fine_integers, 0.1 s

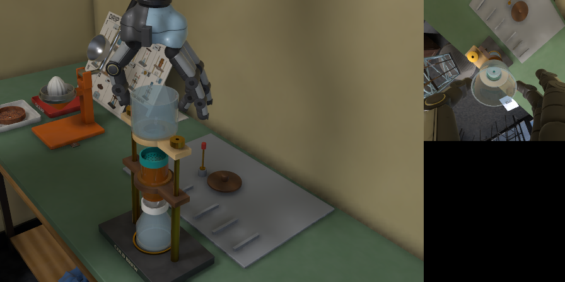R 556 0 376, 0 0 -100, 94 -35 0, 87, tips 0 -57 176, 30 94 176, 0 53 178, -30 94 176. Base. Camera 448 -808 771, 23 83 -51, 97 -23 6
55561,34,37625,25757,17946,21,8741,0,-5721,17607,3034,9413,17631,0,5350,17825,-3034,9442,17589,0,0,0

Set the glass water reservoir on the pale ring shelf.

55518,2,38970,25542,18250,24,8824,0,-5843,17608,3034,9518,17577,0,5363,17828,-3034,9547,17535,8,-1,-1
